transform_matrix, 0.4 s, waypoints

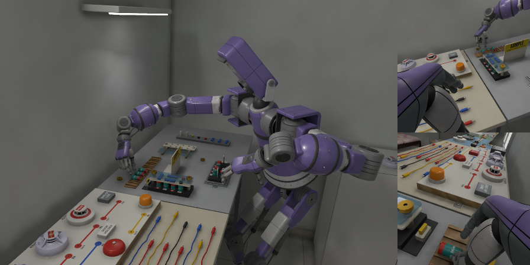R 596 -251 876, -30 23 -93, 64 77 -1, 14, tips 15 26 124, 15 67 126, 6 43 74, -10 40 66. L 361 297 1062, -27 -32 -91, -76 64 0, 96, tips 15 12 123, 21 -106 124, 4 -106 125, -13 -107 122. Base. Camera 946 1103 1582, -42 -84 -35, -90 43 5
right matrix: -0.709 0.640 -0.296 0.596 0.596 0.768 0.234 -0.251 0.377 -0.010 -0.926 0.876; gripper: 0.014; thumb: 0.015 0.026 0.124; index: 0.015 0.067 0.126; middle: 0.006 0.043 0.074; ring: -0.010 0.040 0.066
left matrix: -0.585 -0.764 -0.271 0.361 -0.692 0.645 -0.324 0.297 0.422 -0.002 -0.906 1.062; gripper: 0.096; thumb: 0.015 0.012 0.123; index: 0.021 -0.106 0.124; middle: 0.004 -0.106 0.125; ring: -0.013 -0.107 0.122
base: 0.000 0.000 0.000

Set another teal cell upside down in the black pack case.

right matrix: -0.712 0.638 -0.293 0.593 0.594 0.770 0.233 -0.250 0.374 -0.008 -0.927 0.841; index: 0.015 0.068 0.126; middle: 0.006 0.044 0.074
